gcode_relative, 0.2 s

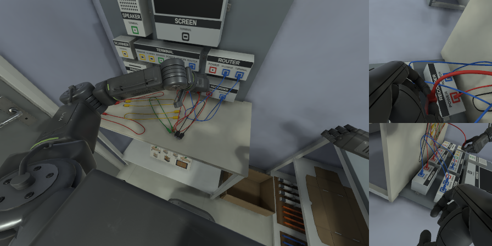R 502 -360 1056, 90 -8 -42, 9 100 0, 13, tips 15 22 90, 15 57 91, 6 36 62, -8 34 55, -18 33 50. L 545 122 1066, 60 29 -74, -42 91 1, 2, tips 15 -28 90, 15 -49 92, 5 -38 53, -9 -36 47, -18 -35 42. Base. Head 21 52. Camera 123 25 1396, 57 22 -79, 35 -94 0

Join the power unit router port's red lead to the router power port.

T1 G91 G1 X0.0 Y0.0 Z0.0 A0.0 B0.0 C0.0 S13.2
T2 G91 G1 X42.2 Y-10.5 Z-0.6 A-0.2 B0.1 C-7.6 S0.0
T2 M100 (thumb) 2.0 -5.0 -4.1
T2 M100 (index) 1.9 4.0 -5.0
